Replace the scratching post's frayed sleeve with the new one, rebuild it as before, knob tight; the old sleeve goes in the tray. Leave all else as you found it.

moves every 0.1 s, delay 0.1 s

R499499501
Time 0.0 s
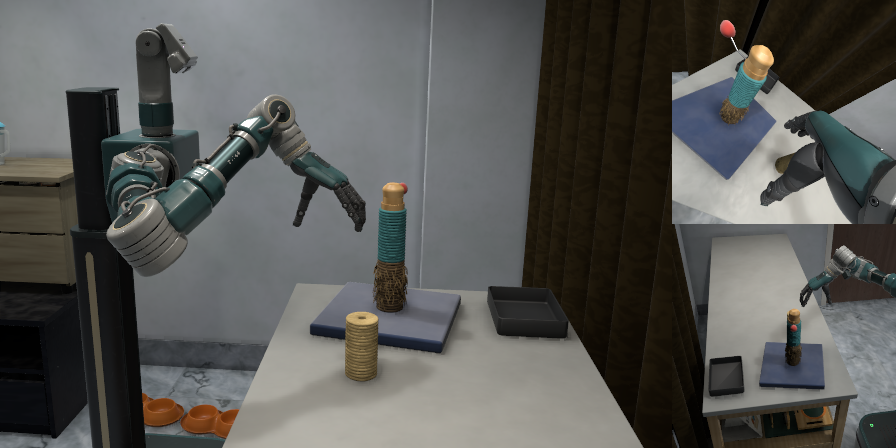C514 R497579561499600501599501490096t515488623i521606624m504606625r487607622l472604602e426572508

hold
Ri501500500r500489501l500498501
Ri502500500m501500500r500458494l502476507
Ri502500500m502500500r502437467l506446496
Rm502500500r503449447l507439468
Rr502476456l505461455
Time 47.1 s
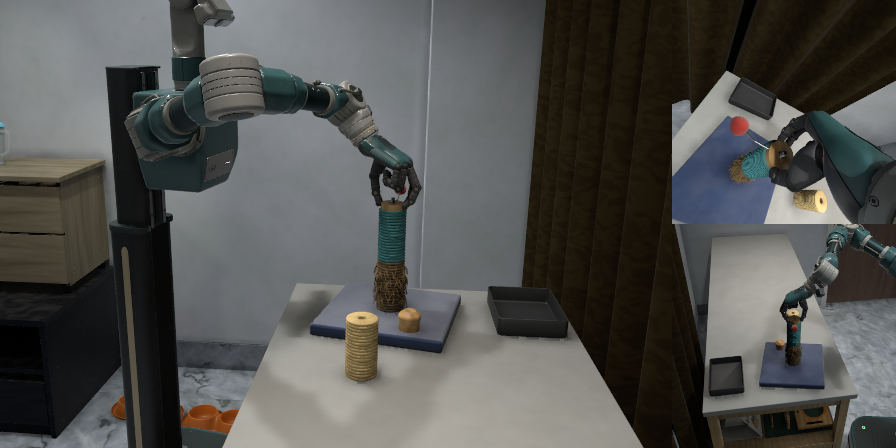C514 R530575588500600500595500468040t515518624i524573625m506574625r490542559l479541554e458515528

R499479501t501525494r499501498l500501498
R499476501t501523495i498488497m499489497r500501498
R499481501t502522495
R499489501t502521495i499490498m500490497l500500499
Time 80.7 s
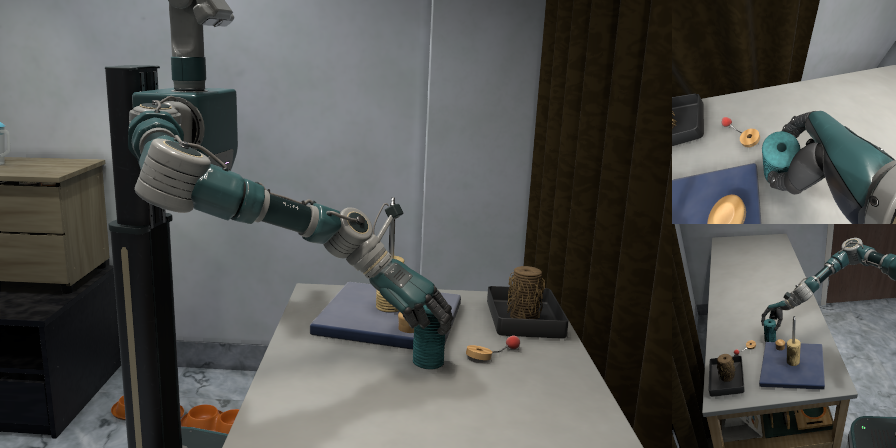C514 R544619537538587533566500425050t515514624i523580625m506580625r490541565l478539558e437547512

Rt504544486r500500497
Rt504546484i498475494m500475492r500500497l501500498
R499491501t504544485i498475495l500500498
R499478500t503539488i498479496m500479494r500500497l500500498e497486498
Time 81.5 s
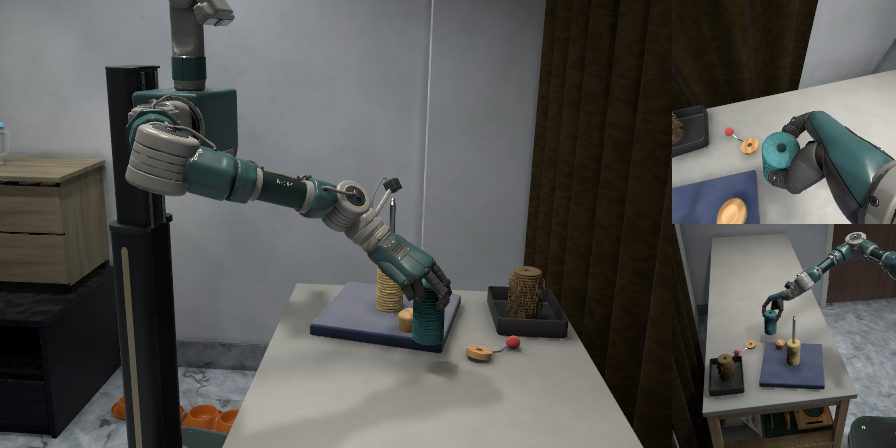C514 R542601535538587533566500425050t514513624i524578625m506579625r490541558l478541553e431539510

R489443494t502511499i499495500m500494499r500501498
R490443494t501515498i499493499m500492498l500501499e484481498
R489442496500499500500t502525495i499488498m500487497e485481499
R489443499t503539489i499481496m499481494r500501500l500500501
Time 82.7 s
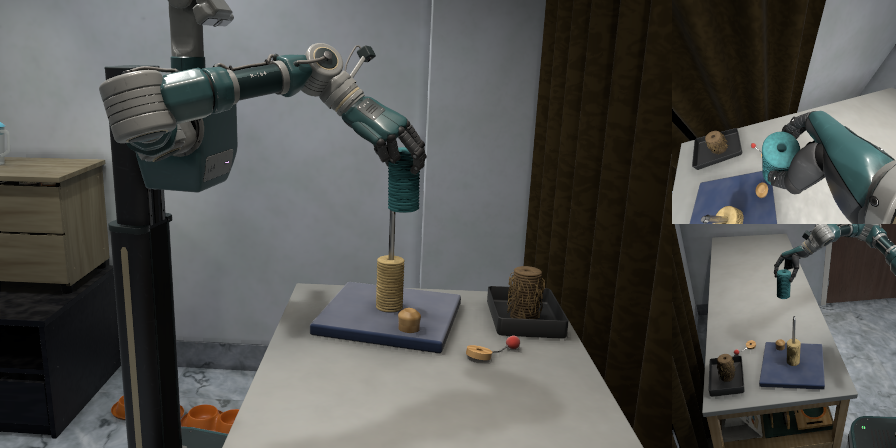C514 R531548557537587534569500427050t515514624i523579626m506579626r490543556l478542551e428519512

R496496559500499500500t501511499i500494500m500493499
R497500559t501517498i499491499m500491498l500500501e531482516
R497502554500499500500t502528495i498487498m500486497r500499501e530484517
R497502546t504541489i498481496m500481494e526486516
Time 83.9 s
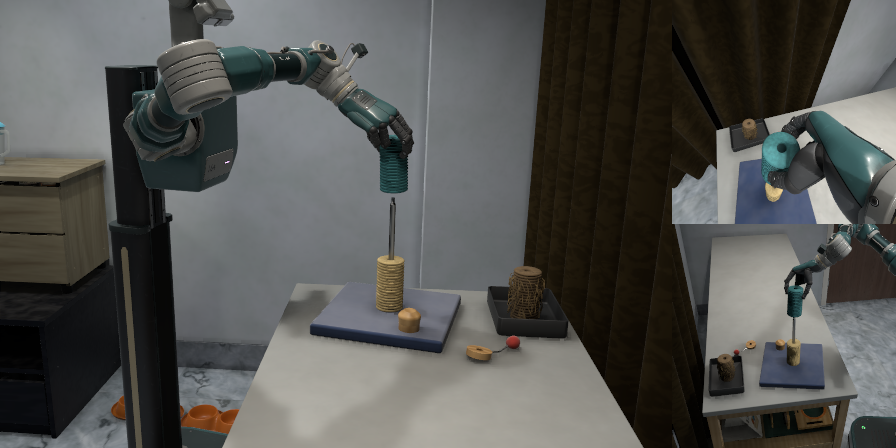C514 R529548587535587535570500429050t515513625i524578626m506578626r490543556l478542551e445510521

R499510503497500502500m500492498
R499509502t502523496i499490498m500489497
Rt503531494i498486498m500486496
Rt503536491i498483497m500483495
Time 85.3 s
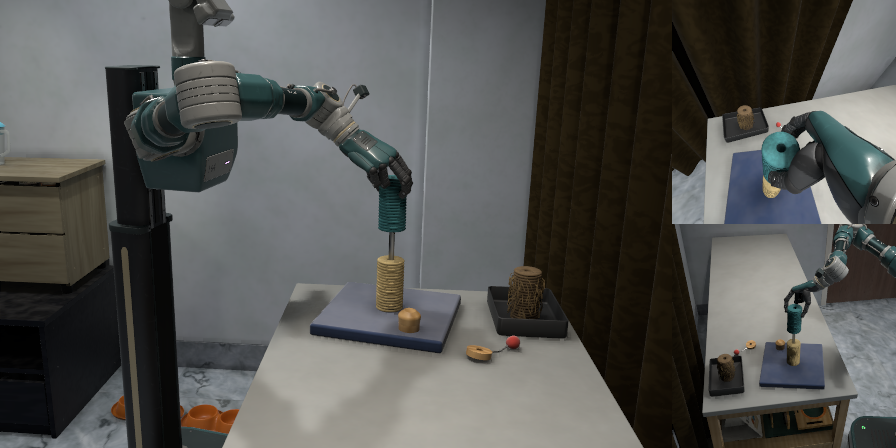C514 R529571587534589532570499428050t514514624i524579626m506579625r490543556l478542551e450518521

R498529503t504531493i498483497m500483495
R498518503t505538490i498479496m499479494
R499508503t505540488i498478495m499478493
hold
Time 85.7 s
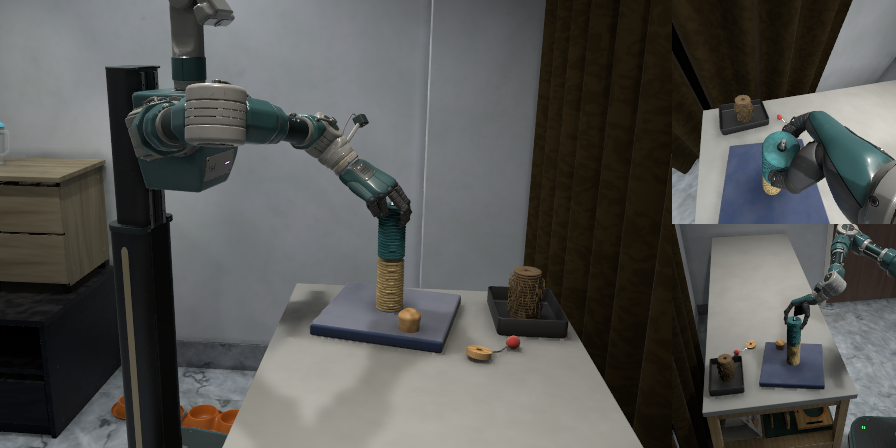C514 R529584587534589532570499428049t515515624i523579626m506579625r490543556l478542551e453525521

Rt504537490i498479496m500479494
Rt504533491i498481496m500481494
R499500503t502524495i499487498m500486497
R499499503t501508499i500496499m500495499
R499498503500500500500t500499500i500501500m500501500
Rt500499500i500501500m500501500
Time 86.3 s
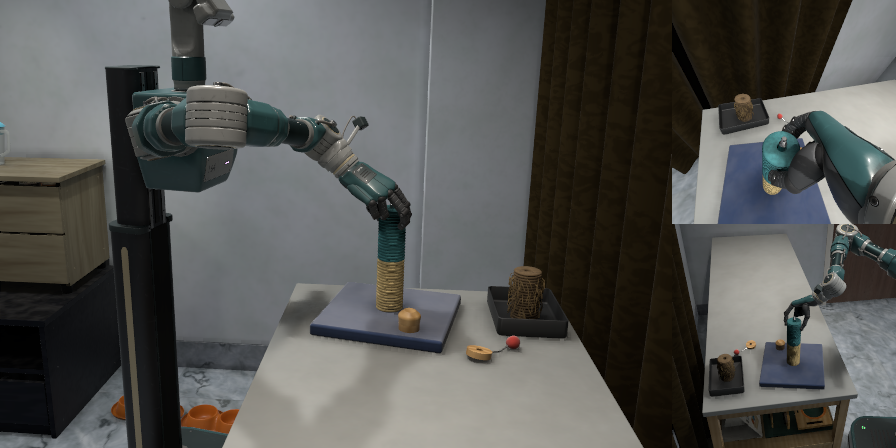C514 R529584587534589532570499428051t515514624i524580625m505580625r490543556l478542551e453526521

R498496502t500498500i500501500m500501500
R494487498t501498500i500501500m500501500
R491479491499500501500t501494500i500505500m500504500r500499501l500499501e483489492
R491482480495501504500t500490500i500510500m501510500r500500503l500500503e482486493
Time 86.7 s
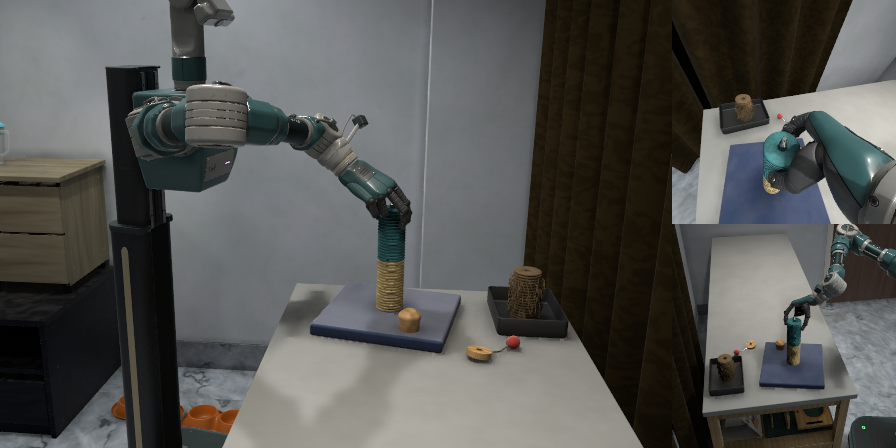C514 R528581587534589532570499428056t515512624i524583625m505582626r490543556l478542551e450524520

R495496470491501509500t500488500i500514500m501512500r500499504l501498505e486489495
R502516463488501513500t500492500i500507500m501507500r500497505l501499503e495496499
R508531462487502515500i500501500r500498506l501498504
R515538464487502515500
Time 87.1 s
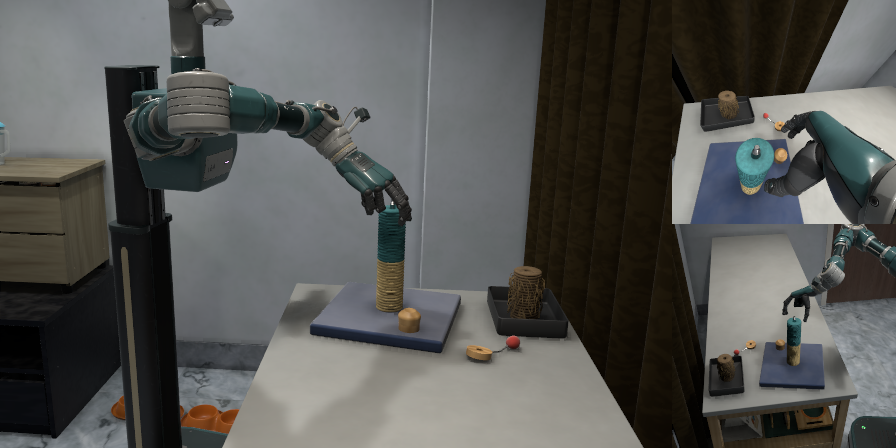C514 R526581576524594523569500428079t515501625i524596626m506594626r490542560l478540555e447521519

R521539467488503513500t500501500r500499503l501499503
R528538470489503511500t500501500r500500502
R533537473490504510500l500500501e532512519
R538535477493504508500e534513523
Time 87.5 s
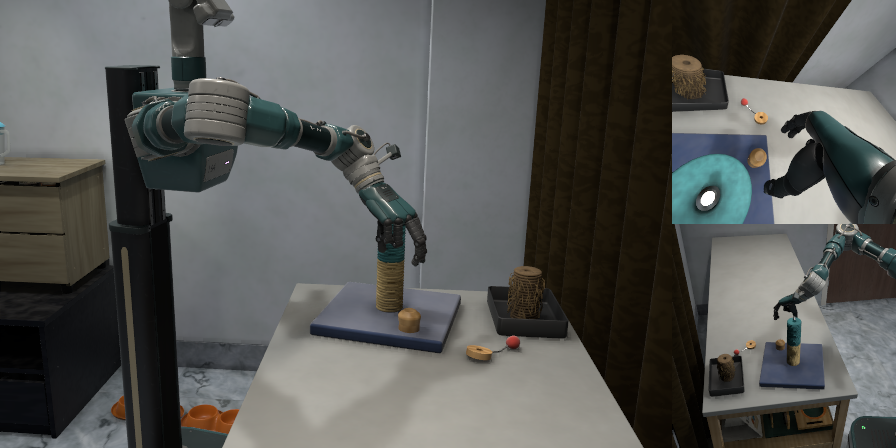C514 R535598560505600505566501425079t515500624i524594626m506593626r490540565l479539559e458526524

R541534480494504506500
R543533482496504504500
R545532483497504503500
R546531484498505502500
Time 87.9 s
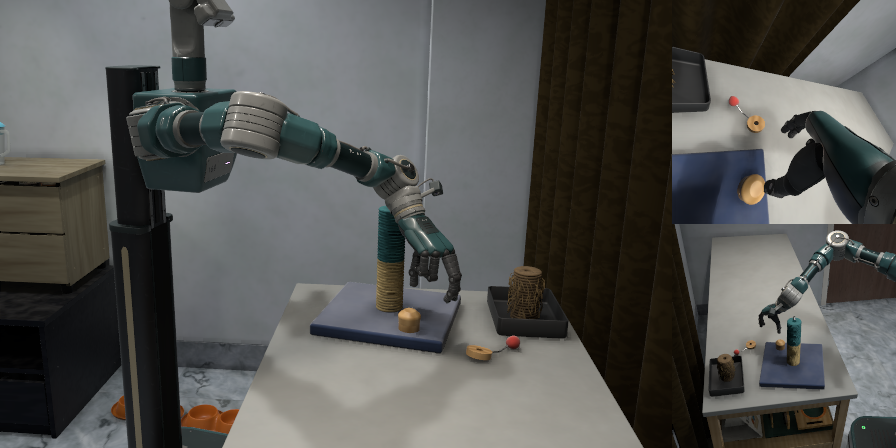C514 R552612551495600498562502421078t515500624i524594626m506593626r490540566l478539559e471534535

R545530485498505501500e532530538
R539525488499504500500
R532519492499503499500
R518510496
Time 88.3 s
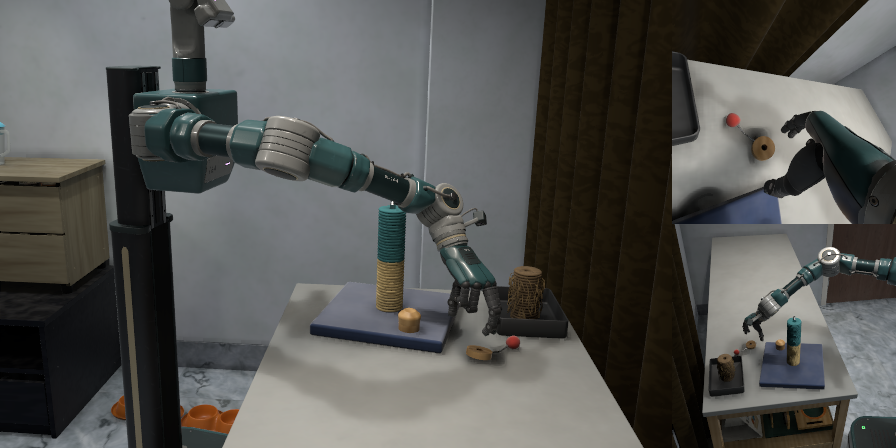C514 R569623544492600497557502418078t515500624i524594626m506593626r490540566l478539559e482545549

hold
R500499501
R499499501
hold
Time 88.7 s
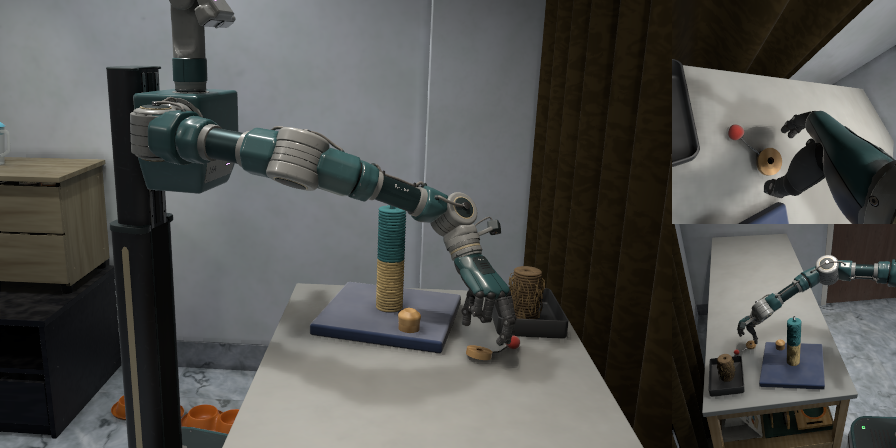C514 R572625544493600497556501417078t515500624i524594626m506593626r490540566l478539559e483547551

R497503499503501497500t500505500i500496500m500495500
R492510496507501492500t500511500i500490500m500489500
R490516494509500491500t500512500i500489500m500489500
R492518497506500494500t500511500i500490500m500488500
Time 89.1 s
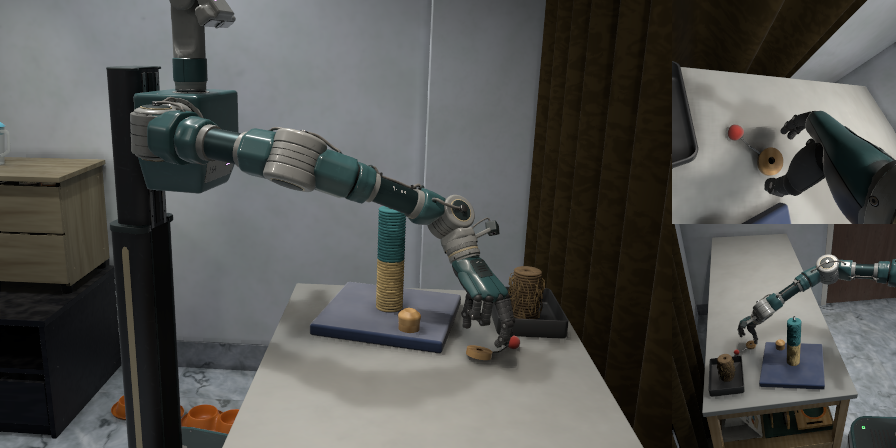C514 R570628543499600502556502417064t515507625i524587626m506586626r490540566l478539559e479548544

R497518501503500497500t500510500i500489500m500488500
R500519504t500509500i500490500m500494500
R500514502t500502500i500495500m500495500
R499507501t500498500i500497500
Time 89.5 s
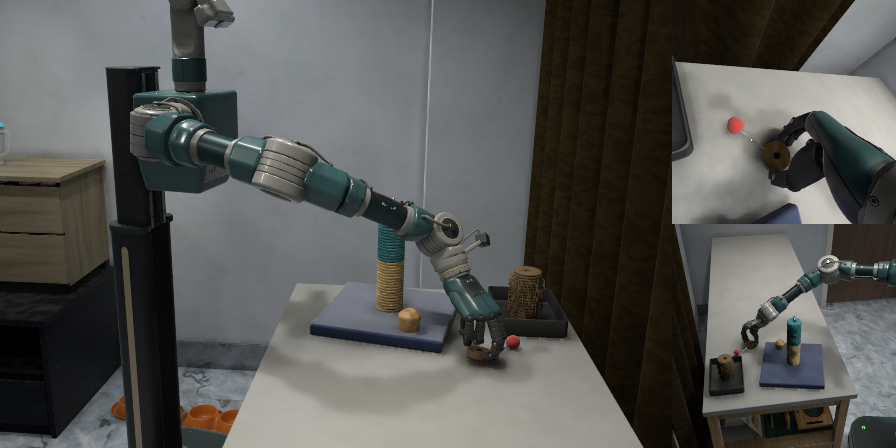C514 R570636542503600507556504417042t515518625i524575626m506575626r490540566l478539559e478553544

Rt501508499i499495499m500495499r500500499
R498502501t501511499r500500498l501501499
Rt501513498i500495499m500495499r500500497l501501498
Rt501514498i500494499m500494499
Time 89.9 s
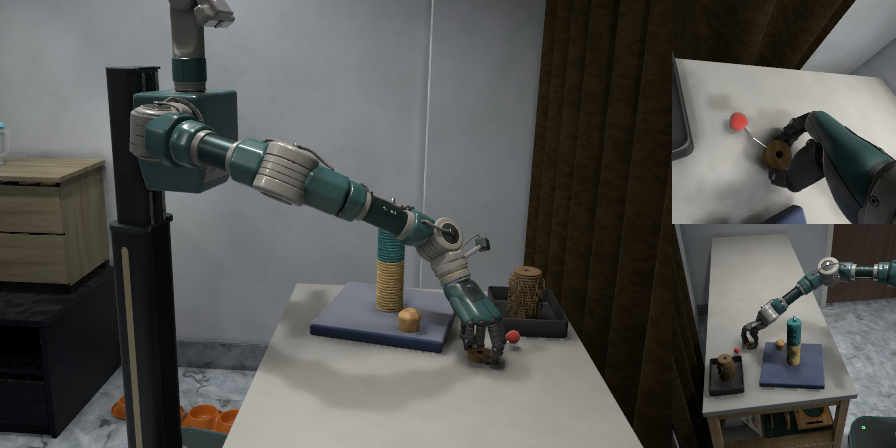C514 R570636542504600507556503417041t515517625i524574626m507573625r490540564l479539558e478553544

Rt501514498i500492499m500493499r500500498l500500498
R498499502500499501500t501515497m499493498r500501498
R498486503500497501500t501516497i499491498m499492498l500501498e499490497
R497471504500493500500t501517497r500501498e495480489
R495459506499484500500t501518496i498490498m500491497r500500498l500501498e487472480
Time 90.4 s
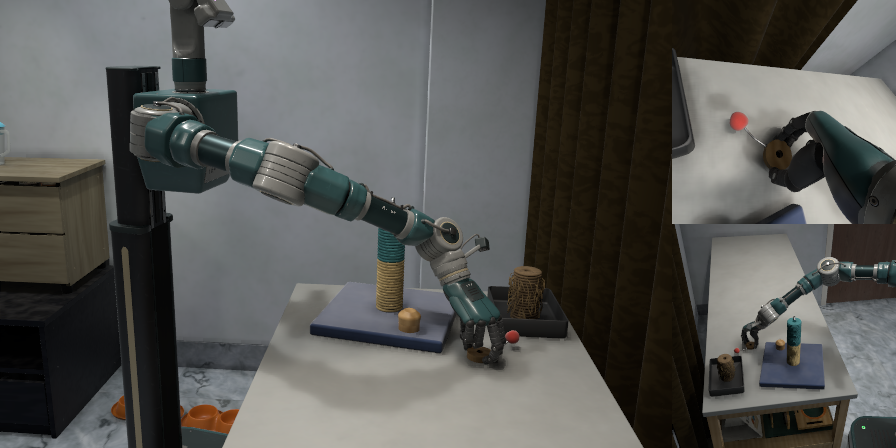C514 R570633543503600507558504419040t515518624i524574626m506573625r490541561l479540556e477549542

R491459510499475500500r500500497l500501498e483474475
R490459511499470500500t502519496m500491498l500501498e480476475
R490461512499469500500t502521496i499489498r500501497l500501498e479480477
R491461512499469500500t502523495i499488498m500490497l500500498e481482481
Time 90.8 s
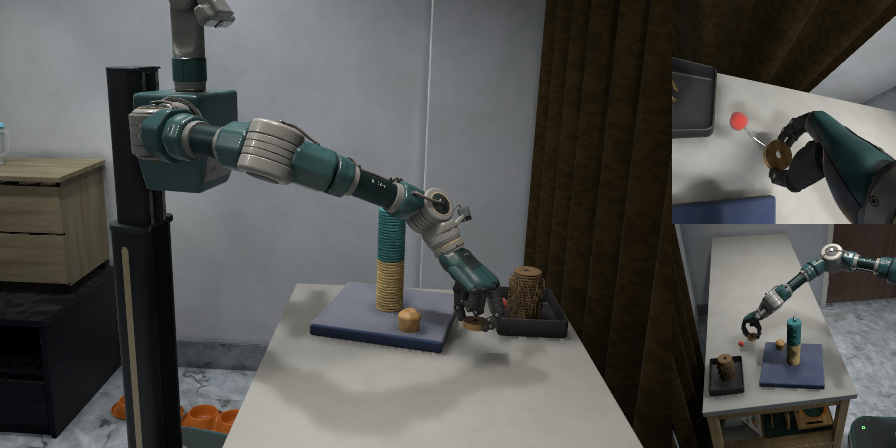C514 R566618546501600506582503443040t515518624i524574625m506572625r490541558l478541553e469538532

R490463513499469500500t501520496i499489498m500491497l500500498e480483483
R490463512499469500500m500490497r500501499
R490463512499469500500m500491497
R490463512500469500500t501519496i499490498
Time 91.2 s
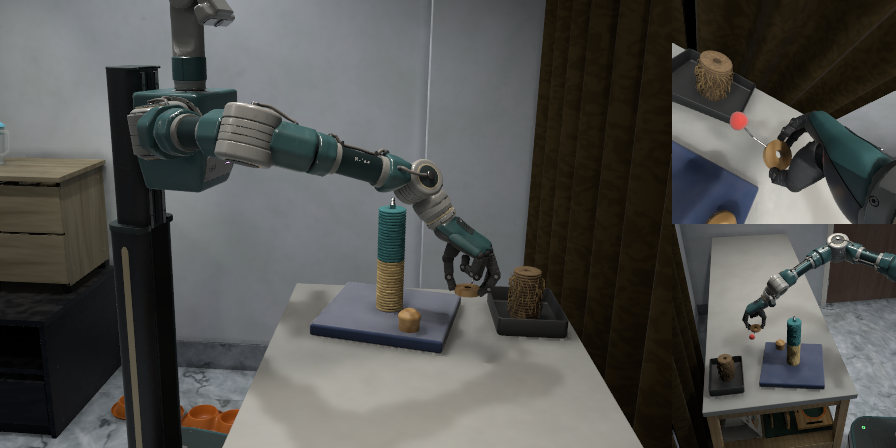C514 R563603550499600504598502482040t515518624i524574626m506572625r490543557l478542551e462532526

R490462512500468500500
R490464512499468500500t501517497m500492498
R489465512499469499500
R489468513499469499500
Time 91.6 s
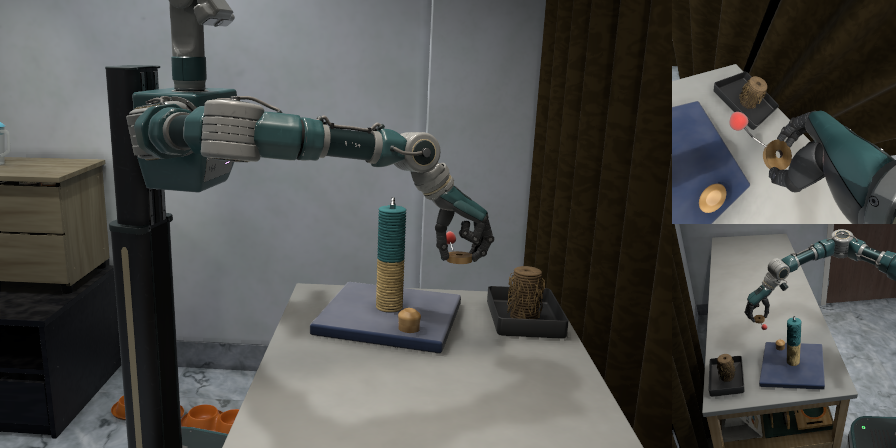C514 R559588555498600502597502525040t515518624i524574626m506572625r490543556l478542551e458531523

R488469513499469499500i499491498
R488472515499468500500t501516497e507499505
R487473516500468500500e509497507
R487475516500468500500
